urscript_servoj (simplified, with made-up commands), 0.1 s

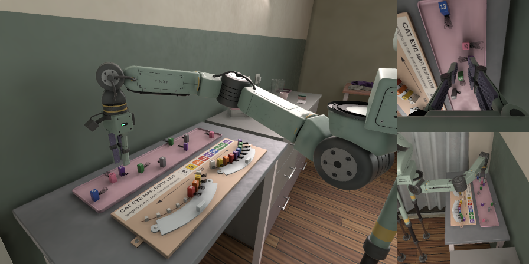R joints 21 103 -85 79 -78 98 -25, 776 192 66, -1 0 -100, 99 -11 -1, 24. Torso joints 557. Base. Camera 243 509 391, 56 -74 -38, -79 -61 1
servoj([0.3711, 1.7983, -1.4810, 1.3746, -1.3556, 1.7090, -0.4277])
rq_move(205)
set_torso([0.557])
set_base([0.000, 0.000, 0.0000])

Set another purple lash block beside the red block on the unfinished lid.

servoj([0.3387, 1.7887, -1.4969, 1.3026, -1.3761, 1.6928, -0.4515])
